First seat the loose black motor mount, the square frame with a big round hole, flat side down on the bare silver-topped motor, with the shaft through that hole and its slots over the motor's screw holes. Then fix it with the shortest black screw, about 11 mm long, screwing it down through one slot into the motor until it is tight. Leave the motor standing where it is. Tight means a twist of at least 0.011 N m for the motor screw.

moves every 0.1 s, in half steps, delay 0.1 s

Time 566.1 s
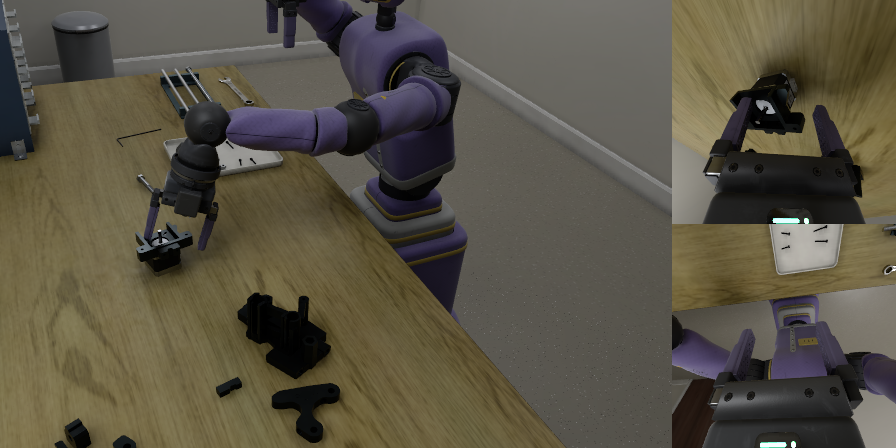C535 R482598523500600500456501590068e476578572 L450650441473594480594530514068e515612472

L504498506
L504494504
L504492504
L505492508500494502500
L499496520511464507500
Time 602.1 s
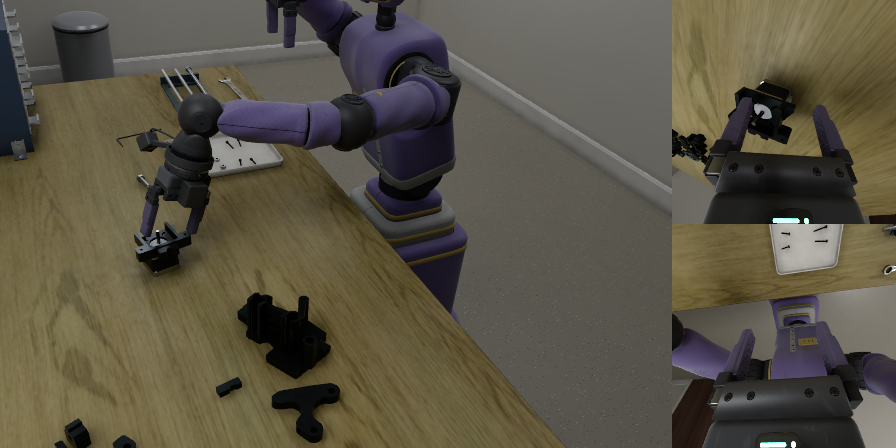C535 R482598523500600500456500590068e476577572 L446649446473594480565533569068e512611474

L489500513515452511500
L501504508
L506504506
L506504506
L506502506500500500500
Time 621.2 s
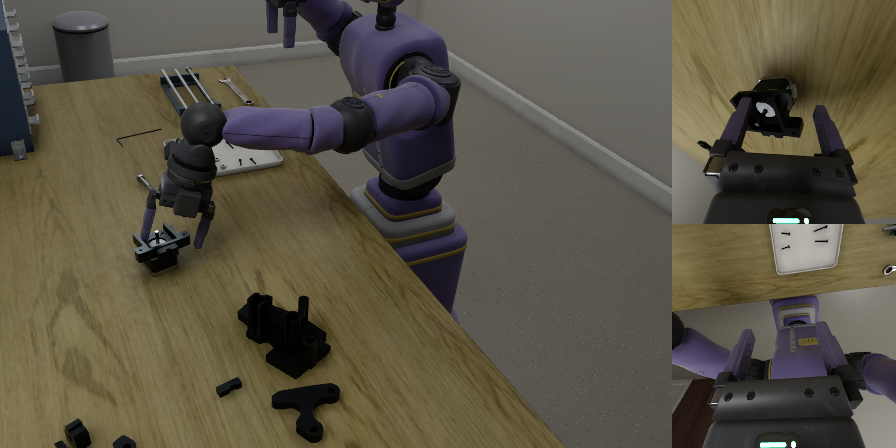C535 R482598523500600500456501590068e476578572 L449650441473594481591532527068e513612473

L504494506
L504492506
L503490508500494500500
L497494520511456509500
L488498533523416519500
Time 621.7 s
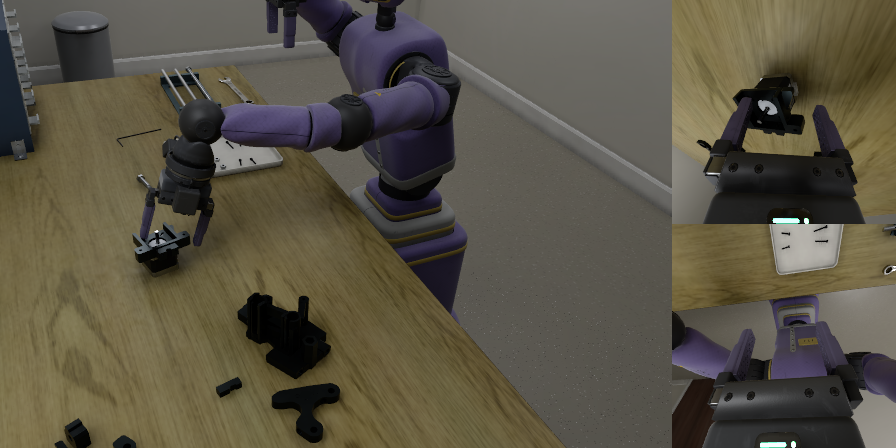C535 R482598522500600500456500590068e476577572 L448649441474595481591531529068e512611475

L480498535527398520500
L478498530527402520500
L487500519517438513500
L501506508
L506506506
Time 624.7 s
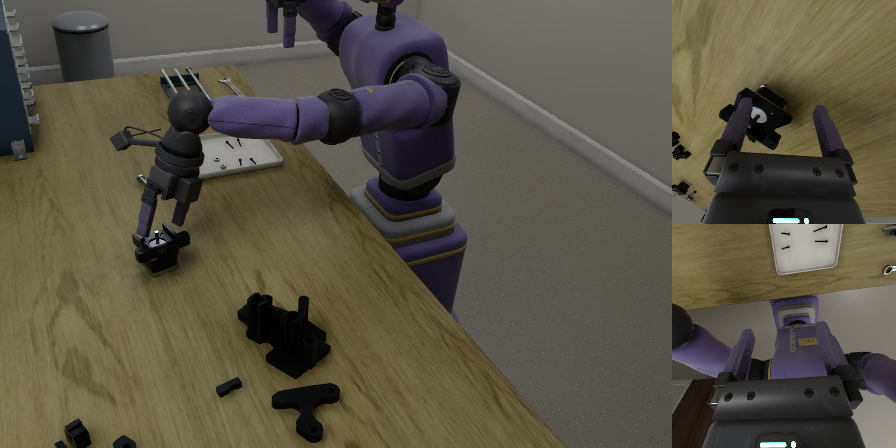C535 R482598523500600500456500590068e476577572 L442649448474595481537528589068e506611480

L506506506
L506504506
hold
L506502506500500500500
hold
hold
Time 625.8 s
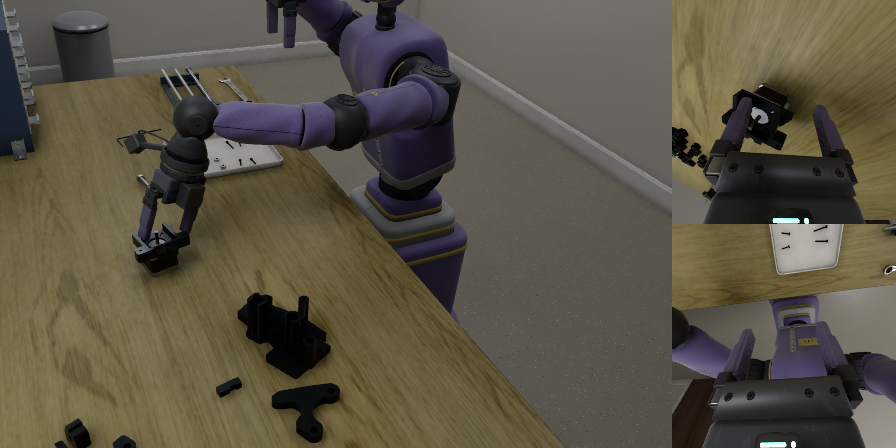C535 R482598523500600500456500590068e476578572 L446650445473594481570533564068e512612475

L519500485481566485500
L514500493487542491500
hold
hold
hold
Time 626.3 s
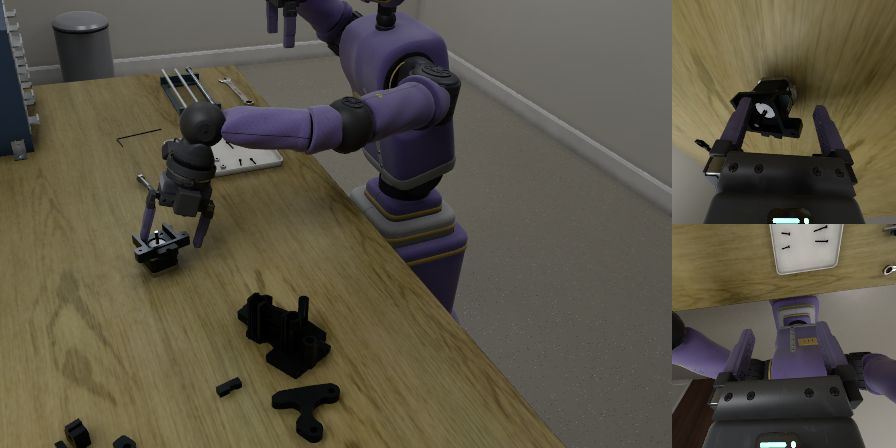C535 R482598522500600500456500590068e476578572 L448650442473594480590532529068e513612474

L504496504
L504492504
L506492504
L505492508502494502500
L497494520513456509500
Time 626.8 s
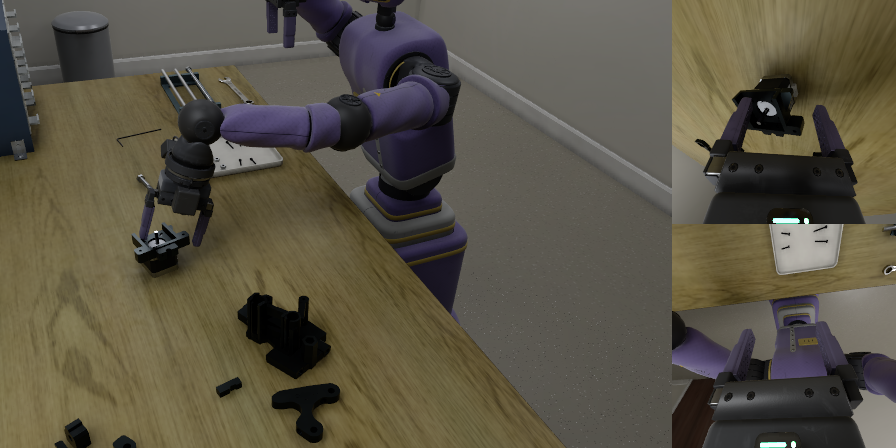C535 R482598523500600500456500590068e476577572 L448650441474594481591531529068e512612475

L488498533523416517500
L480498535527398520500
L478498528525402520500
L487500517515438513500
L501504510
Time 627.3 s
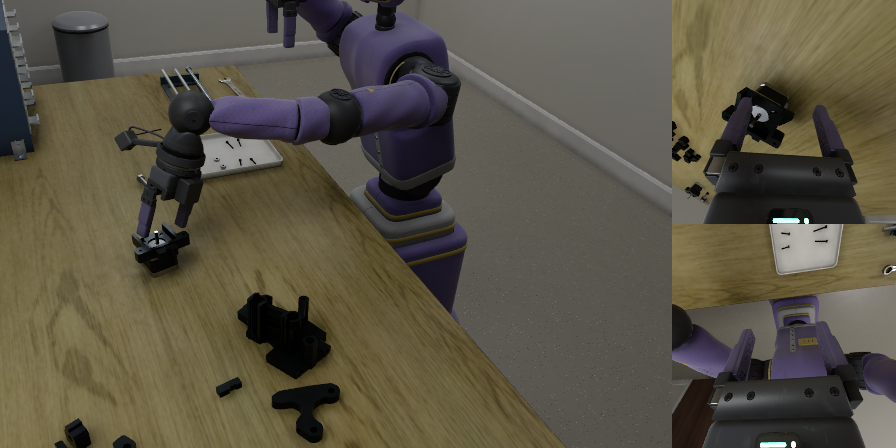C535 R482598523500600500456500590068e476577572 L443649447474595481538529588068e506611481

L506506506500498502500
L508506505
hold
L506502506
hold
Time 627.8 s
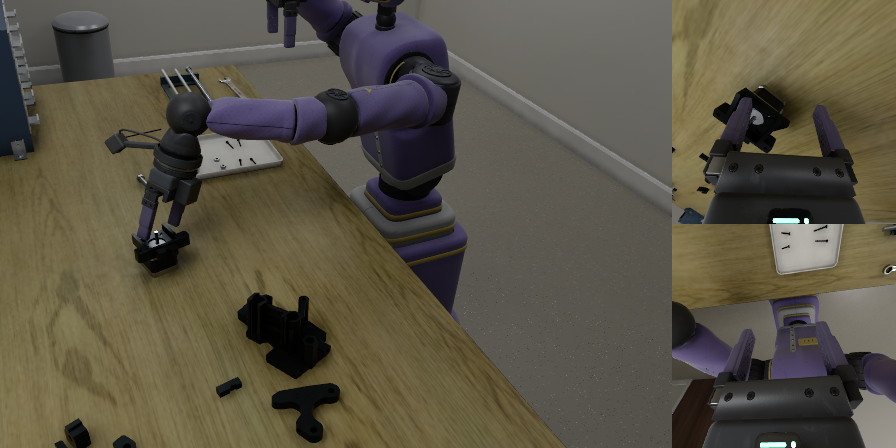C535 R482598523500600500456500590068e476577572 L442650447474594480534529589068e507612479

hold
L516502501493530492500
L526504494485560487500
L527504490481570485500
L525504488481570485500
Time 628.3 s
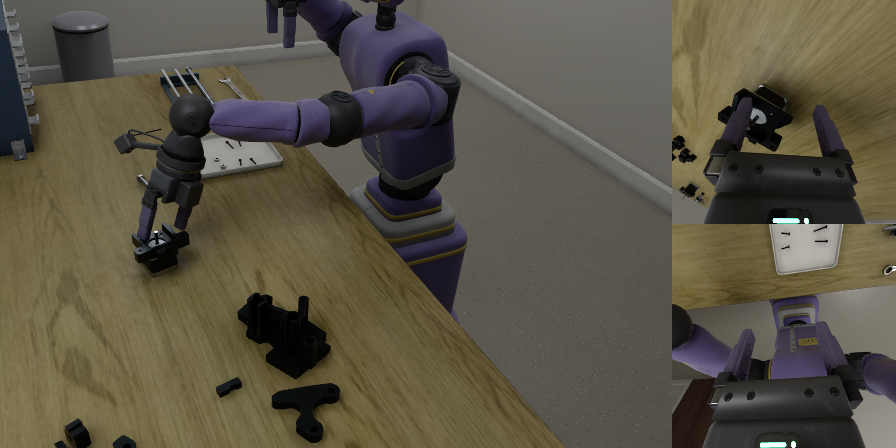C535 R482598523500600500456501590068e476578572 L445650446473594480560532573068e511612475

L523502484481570485500
L519500485483566485500
L513500491489542489500
hold
hold
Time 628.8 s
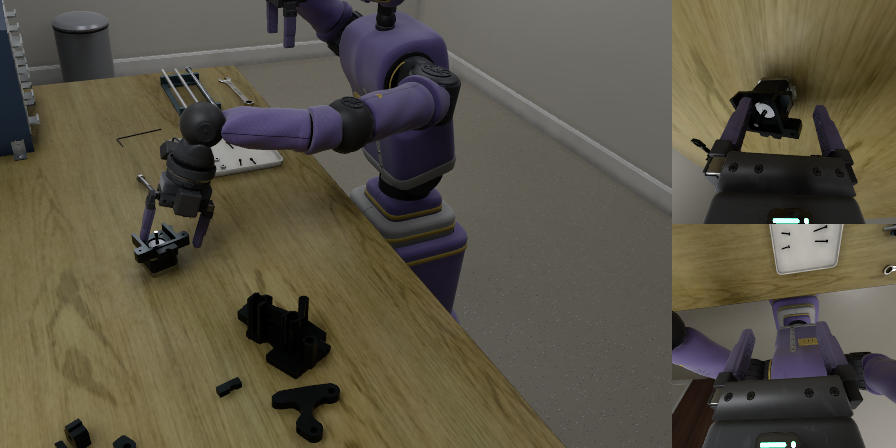C535 R482598523500600500456501590068e476578572 L448650441473594481590532529068e512612474

hold
L504498506
L504494504
L504490504
L505490508502494502500
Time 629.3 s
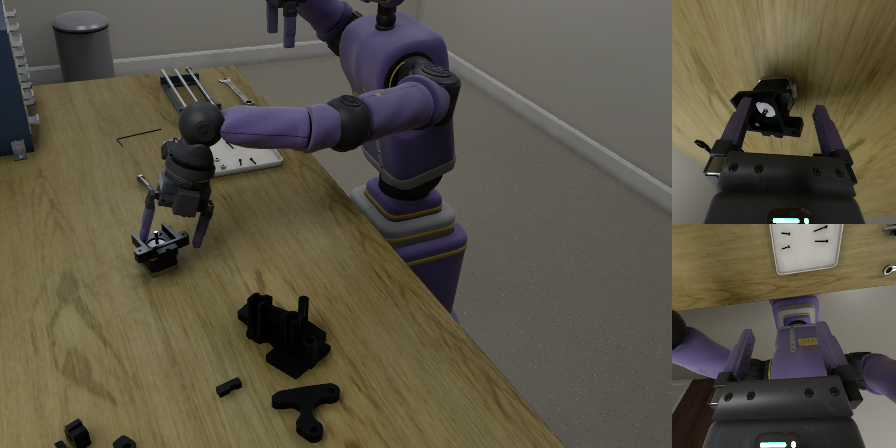C535 R482598522500600500456500590068e476578572 L448650441474595481590531529068e511612475

L497496522511456509500
L488500533521414517500
L480498535527398520500
L478496530527402520500
L487500517517440513500
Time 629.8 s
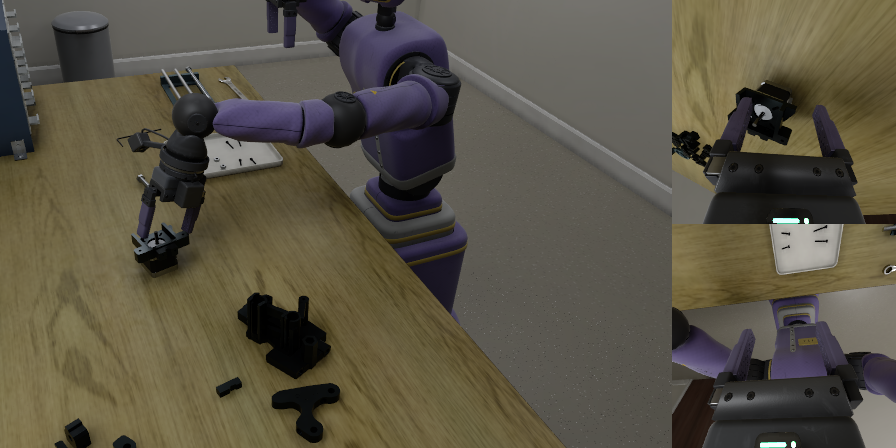C535 R482598523500600500456500590068e476577572 L444649447474595481551530581068e507611480

L501504508504480506500
L508506505
L508506505
hold
hold
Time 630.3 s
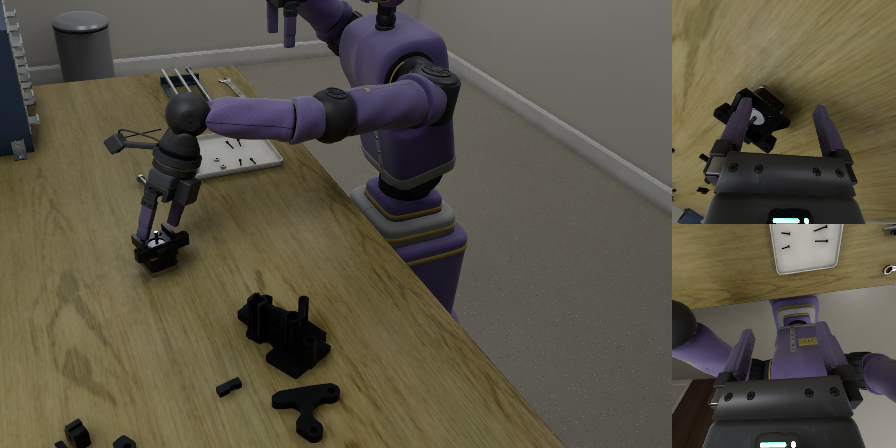C535 R482598523500600500456500590068e476577572 L442650447473594480534528590068e506612480

hold
L516504501493530492500
L526504496485558487500
L528504492481568485500
L525504486481572485500
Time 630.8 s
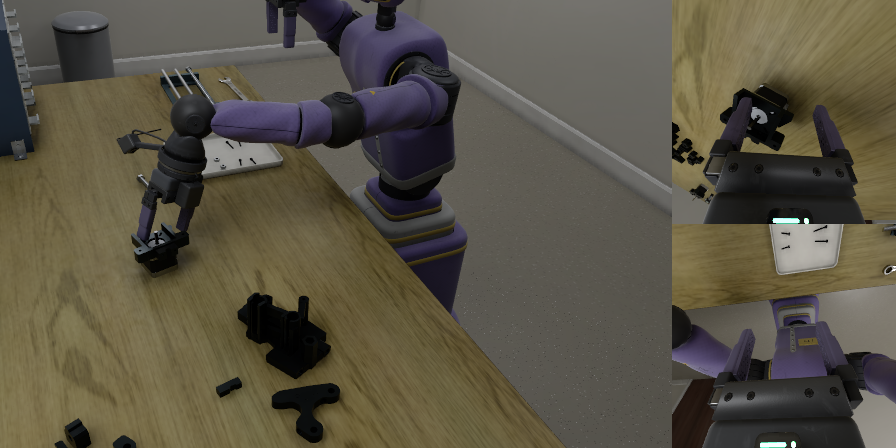C535 R482598522500600500456501590068e476578572 L445650446473594480559532574068e509612477

L523502484481572483500
L519500485483566485500
L514500493489540491500
L508500501496514496500
hold
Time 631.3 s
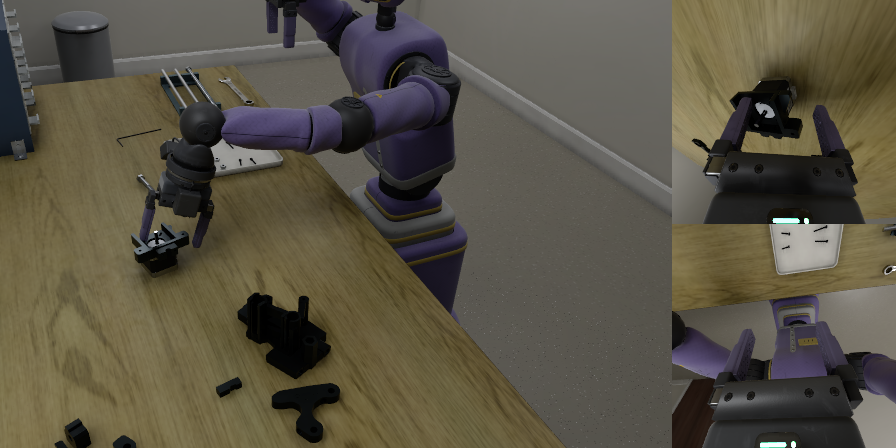C535 R482598523500600500456500590068e476578572 L448650442473594481590532530068e513612474

hold
L506498504
L504494504
L504490504500500498500
L505490508502492500500
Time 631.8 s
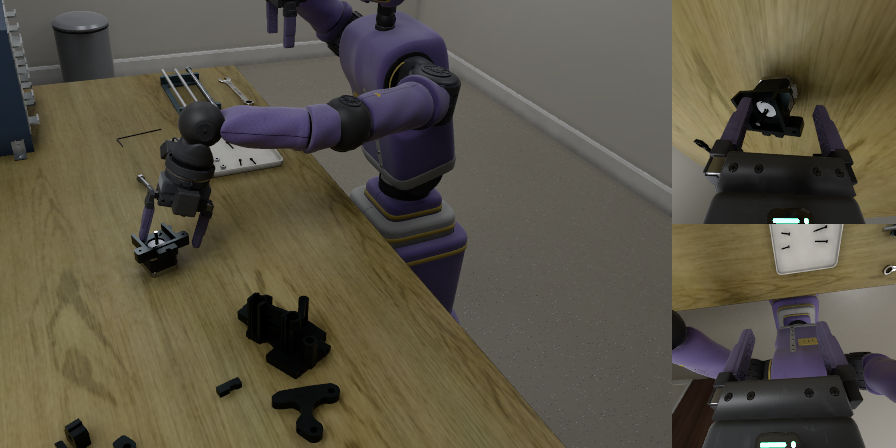C535 R482598523500600500456500590068e476578572 L448650441473594481590532530068e512612474

L497496522511456509500
L488500533521416519500
L480498533527398520500
L476496528527402520500
L487498519517440513500
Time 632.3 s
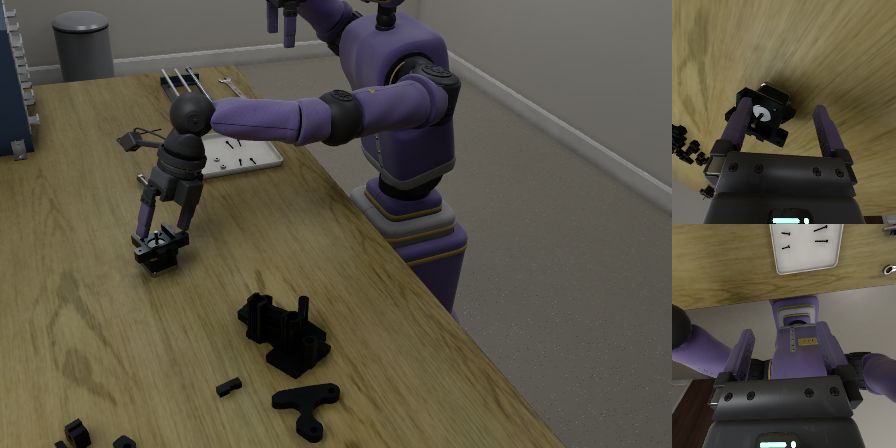C535 R482598523500600500456500590068e476577572 L443649447474595481542529586068e506611481

L501504510504480506500
L506506506
L508506505
hold
hold
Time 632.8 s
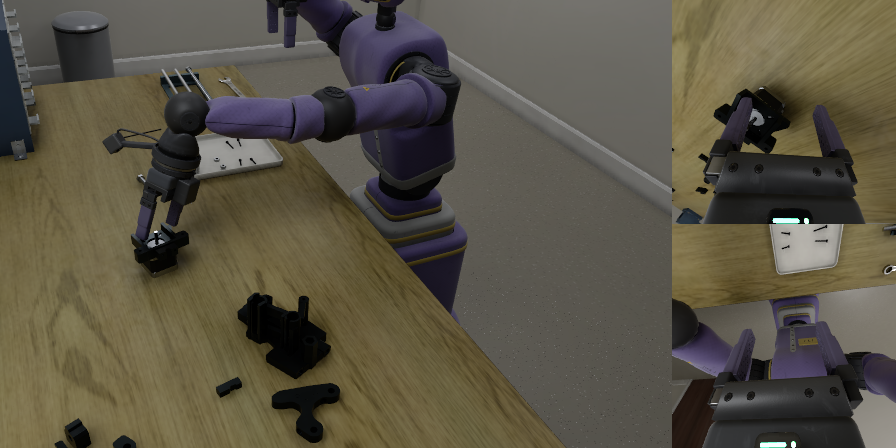C535 R482598523500600500456500590068e476577572 L442650447473594480533528590068e506612481

hold
L516504501493528492500
L526504496485558487500
L529504490483570485500
L527504488481570485500
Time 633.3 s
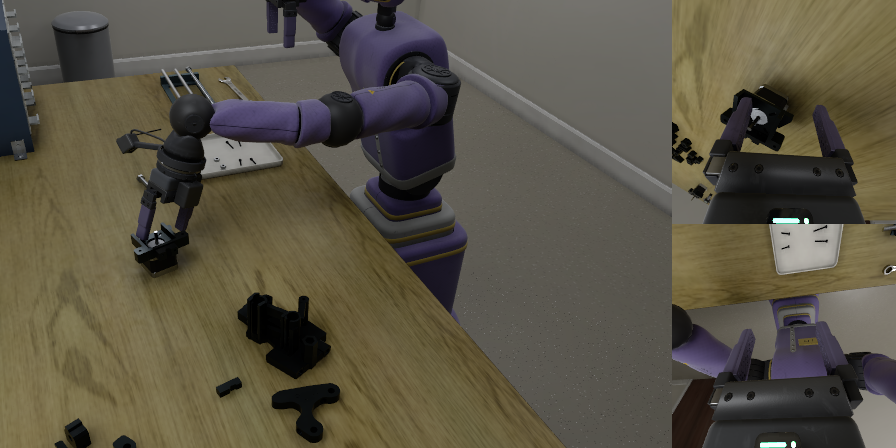C535 R482598522500600500456501590068e476578572 L445650445473594481563532570068e510612476

L523502484481570485500
L519500485483566485500
L513500491487542489500
hold
L506500506
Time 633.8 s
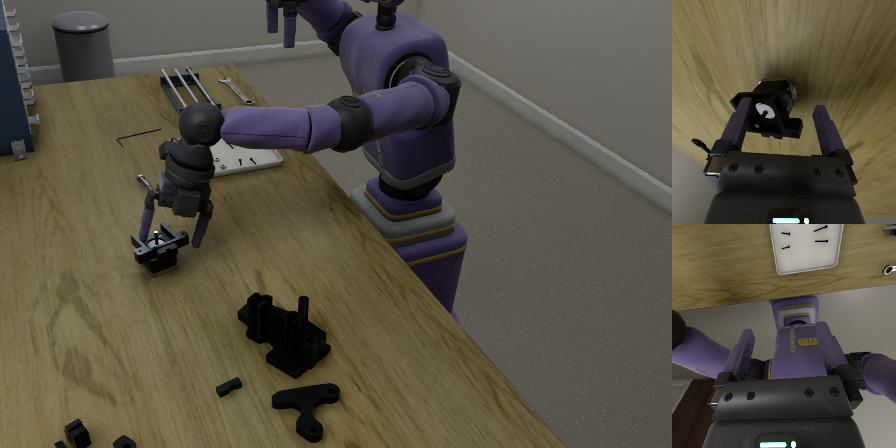C535 R482598523500600500456501590068e476578572 L448650442473594481590532531068e512612475

hold
hold
hold
L504496506
L504492504
L506492504
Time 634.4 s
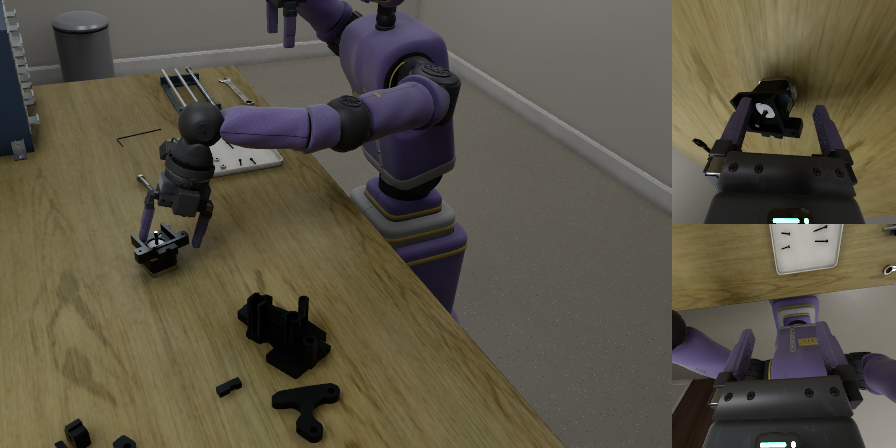C535 R482598523500600500456500590068e476578572 L448650441473594480590532531068e512612475

L505492510502492502500
L497494520513456509500
L488498533523416519500
L480498533527398520500
L476496528527402520500
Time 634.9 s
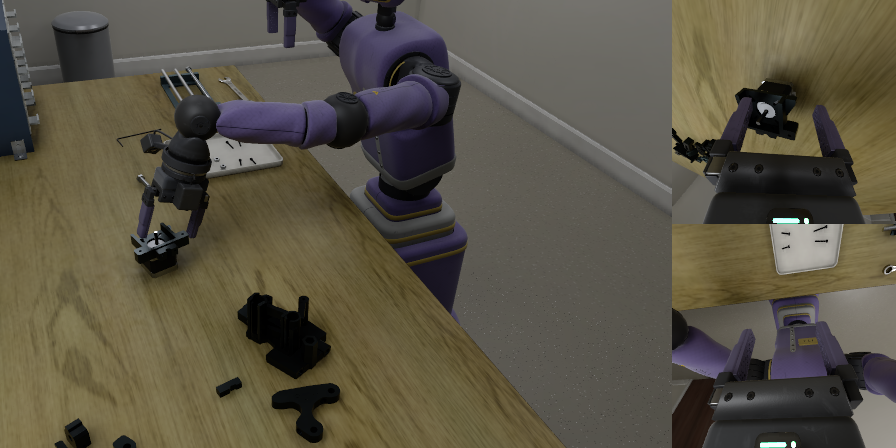C535 R482598523500600500456500590068e476577572 L446649444473594481572533561068e510612476

L487500519517440513500
L501506510504480506500
L508506505
L508504505500500500500
hold
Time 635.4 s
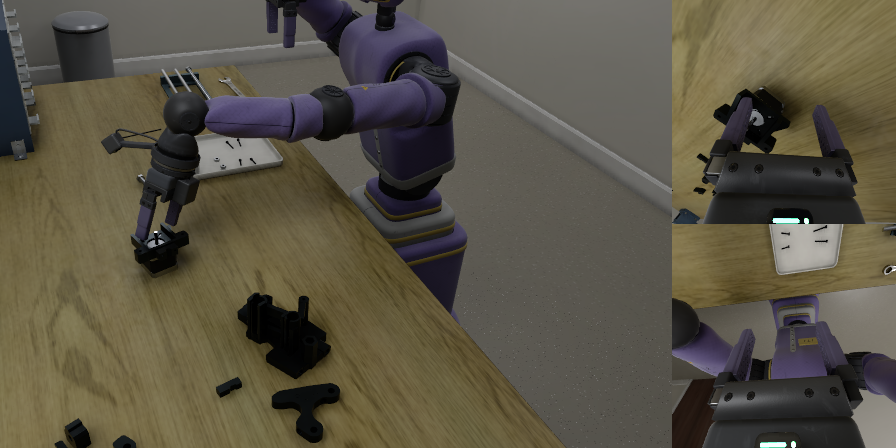C535 R482598522500600500456500590068e476577572 L442650447473594481532528591068e505611482

hold
hold
hold
L516504503492530495500
L526506496483558487500
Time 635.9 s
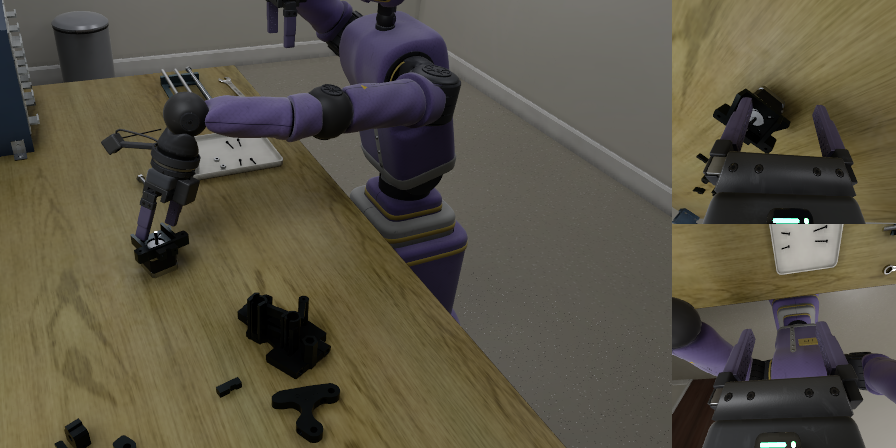C535 R482598523500600500456501590068e476578572 L442650447474594480535528589068e507612480

L530504492481568485500
L527504488481572485500
L523502484481572483500
L519500485483566483500
L514500493489540491500
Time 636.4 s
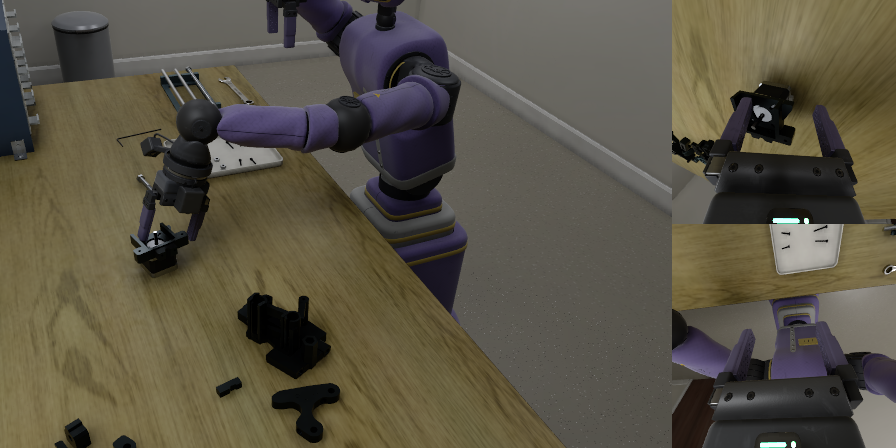C535 R482598523500600500456500590068e476578572 L447651443473594480581533549068e512612475

L508500501496514496500
hold
L506500506
hold
L506496504
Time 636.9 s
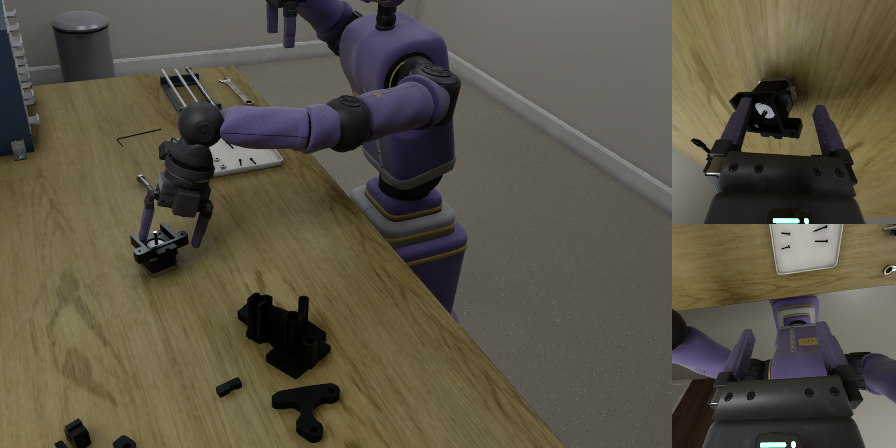C535 R482598523500600500456501590068e476578572 L448651442473594481589532532068e512612475

L506492504
L504492504
L505492508502492502500
L497494520513454509500
L488498533523416517500
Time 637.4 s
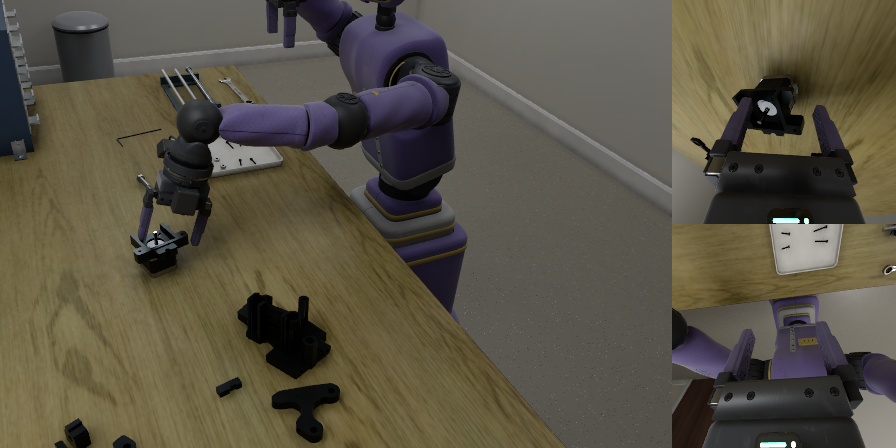C535 R482598523500600500456500590068e476577572 L447649442474595481586532539068e510611476

L480498535527398520500
L478496528525402520500
L487500517515440513500
L501504510504480506500
L506506506
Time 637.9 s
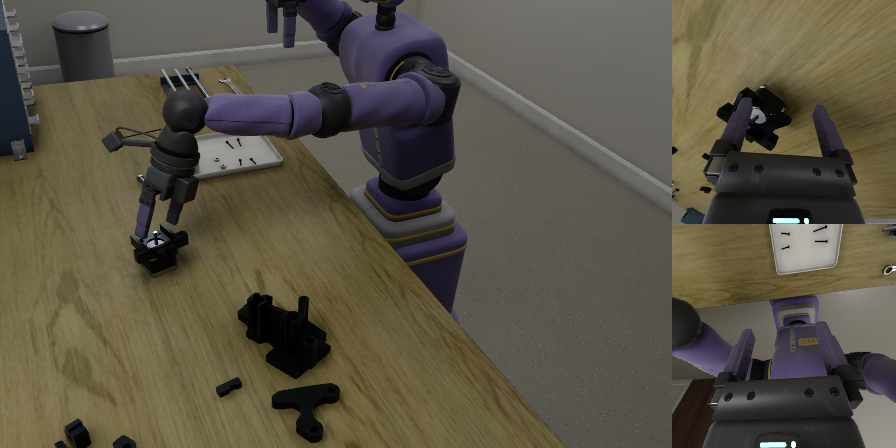C535 R482598523500600500456501590068e476577572 L442649447474595481533527590068e504611483

L508506505
hold
hold
L518504503493530492500
L528506496485560487500
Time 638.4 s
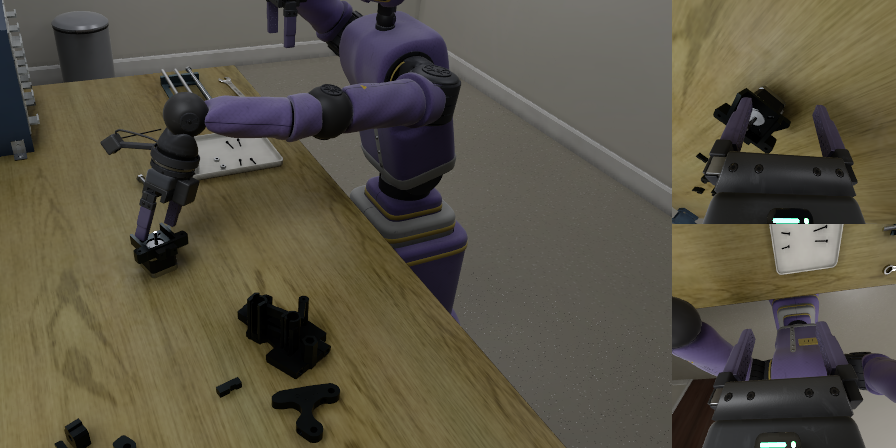C535 R482598523500600500456501590068e476578572 L442650447474594480534528590068e506612481

L530506492481570485500
L527504488481570485500
L525502486481570483500
L521500487481566483500
L514500493489542489500
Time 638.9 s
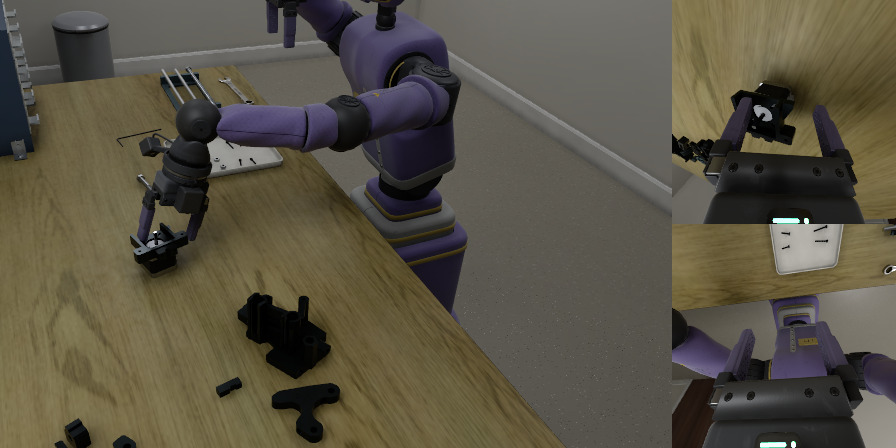C535 R482598523500600500456501590068e476578572 L447651443473594480580533550068e512612475

hold
hold
hold
L506498504
L504494504
